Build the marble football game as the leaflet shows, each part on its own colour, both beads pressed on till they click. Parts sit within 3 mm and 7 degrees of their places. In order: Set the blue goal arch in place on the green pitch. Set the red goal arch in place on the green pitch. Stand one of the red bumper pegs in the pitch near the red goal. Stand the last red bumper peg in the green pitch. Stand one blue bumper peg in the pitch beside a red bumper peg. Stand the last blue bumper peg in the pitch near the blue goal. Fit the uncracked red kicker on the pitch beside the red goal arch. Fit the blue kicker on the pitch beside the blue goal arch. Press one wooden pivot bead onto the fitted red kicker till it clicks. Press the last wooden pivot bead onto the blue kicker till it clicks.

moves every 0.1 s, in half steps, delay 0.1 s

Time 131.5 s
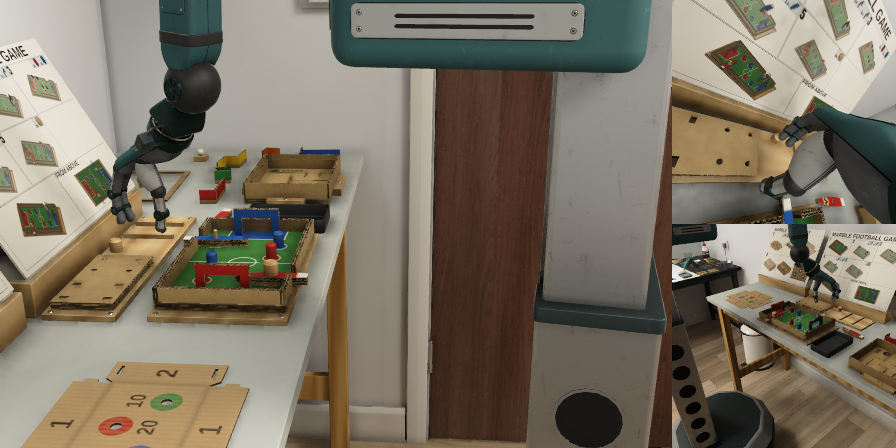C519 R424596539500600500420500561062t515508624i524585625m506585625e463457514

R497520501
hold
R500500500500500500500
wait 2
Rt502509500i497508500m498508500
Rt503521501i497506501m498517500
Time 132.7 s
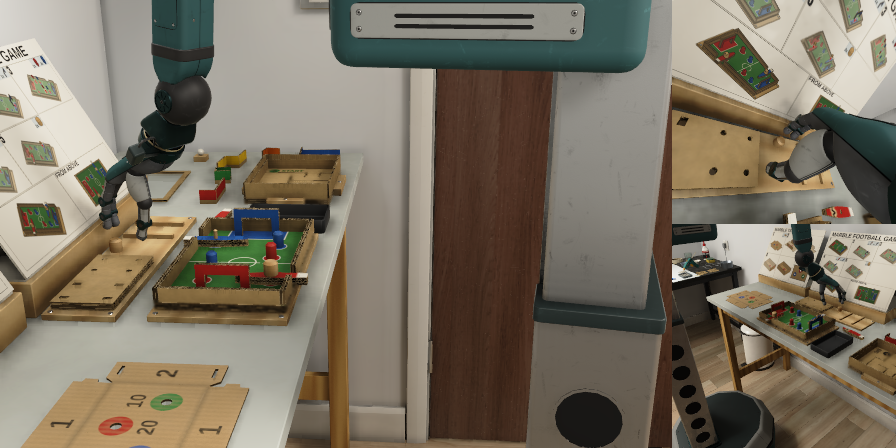C519 R422600541500600500420500561059t518533625i522605623m504609624e462462515

Ri500505499m500505500
Ri500505499
Ri500506498
Ri500505498
hold
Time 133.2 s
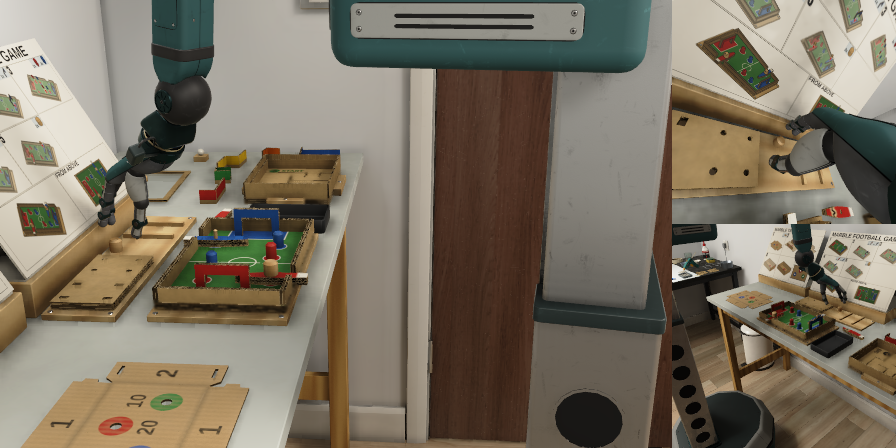C519 R422600541500600500420500561060t518540624i522614621m504616624e462462515

R500502500
R500508500
R500516500
R500520500
R502522501
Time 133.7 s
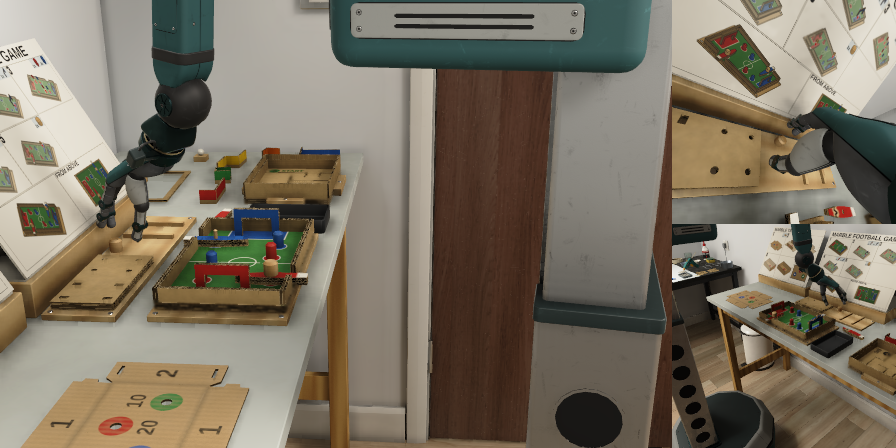C519 R422602541500600500420500561062t518540624i522618618m504616624e462463515

R499526502i501496502
R499532504i501493504
R499536504i502490505
R498540506i503486507
R497538508i505484508
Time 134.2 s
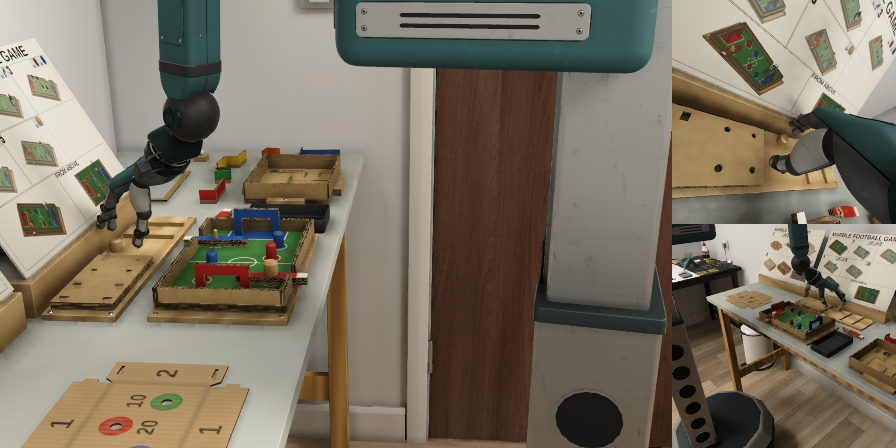C519 R422604540494600504421493561064t518540624i521622616m504616624e461467515

Ri506483508
Ri507484508
Ri508485507
Ri508486507
R499526504i508488506
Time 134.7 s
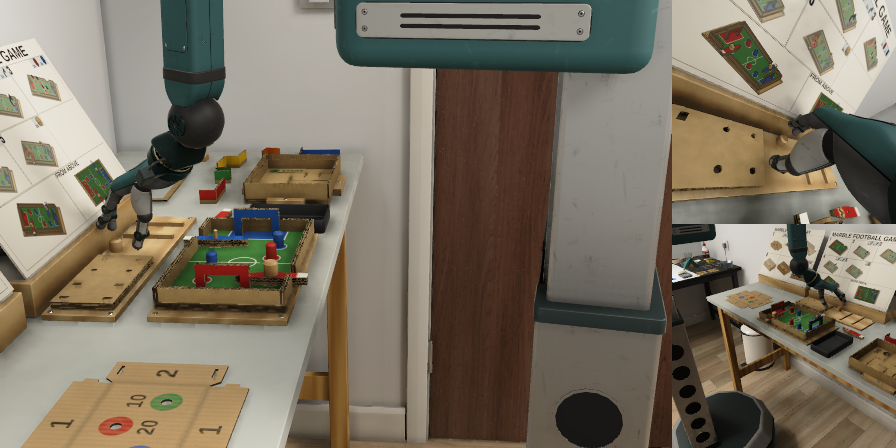C519 R422604540491599505422489561063t518540624i523620618m504616624e461468515

R497518503i507491505
R497512503i506492504
R497506501i505495503
R498500499i503499501
R499496497i501502499
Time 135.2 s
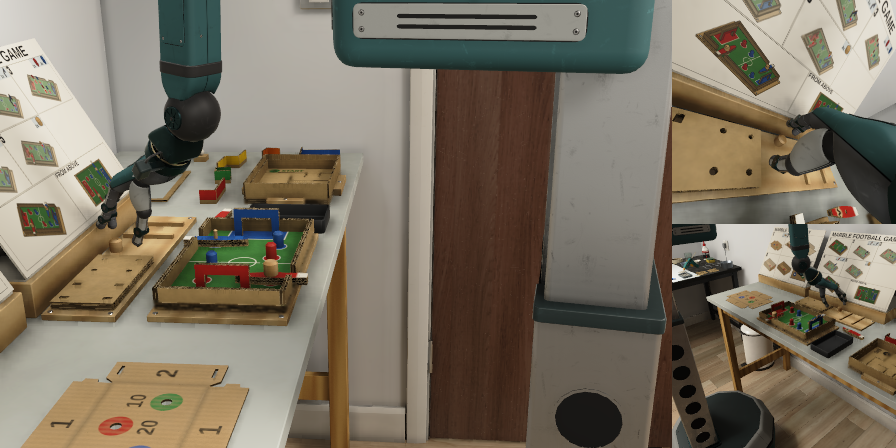C519 R422603541494600503422493562062t518540624i525618619m504616624e462466515

R499492497i500502499
R500488500i498504498
R503492503i496503498
R506500506499500497500i497499500
R505506504i499498501
